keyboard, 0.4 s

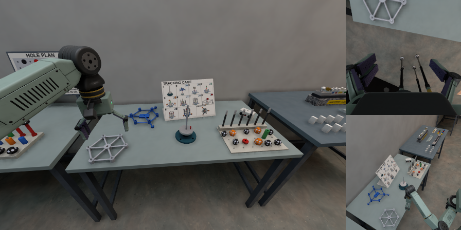R -235 309 350, 0 100 0, 97 0 25, 120. Base. Camera 581, 0 55 83, 100 0 0

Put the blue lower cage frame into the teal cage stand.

B 23 -18 1.0
